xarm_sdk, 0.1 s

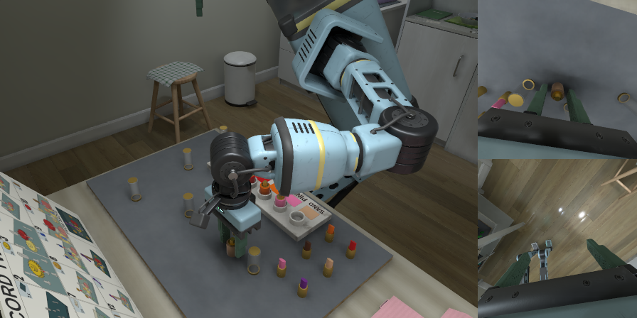R 438 -345 246, 0 0 -100, 0 -100 0, 110. L 363 622 42, -1 -1 -100, 57 -82 0, 38. Base. Camera 384 1123 614, -5 -81 -59, -100 6 0
right.set_servo_cartesian([438.1, -344.6, 245.7, 180.0, 0.0, 0.0])
right.set_gripper_position(850)
left.set_servo_cartesian([363.1, 622.1, 41.8, 179.9, 0.5, 35.0])
left.set_gripper_position(296)
base.move(0.0, 0.0, 0.0)

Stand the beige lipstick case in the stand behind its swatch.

left.set_servo_cartesian([362.9, 622.2, 40.2, 179.9, 0.5, 35.0])
base.move(0.0, 0.1, 0.0)
